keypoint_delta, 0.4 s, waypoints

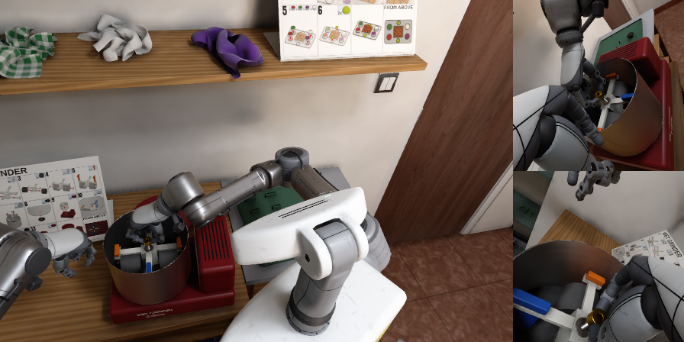R -245 867 626, -2 100 2, -100 -2 -2, 6, tips 17 36 122, 19 68 123, 7 49 67, -11 47 61. L -366 787 484, -7 100 6, -62 0 -78, 10, tips 15 -32 134, 16 -70 136, 7 -46 80, -11 -43 71. Base. Camera 1915, 5 67 74, 100 -7 0

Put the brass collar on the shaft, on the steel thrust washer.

R500503500493500499505500499t499507498i501492497m500500500r500499500 L500500500497500496502500503t500500500i500500500m500500500r500500500 B500500500
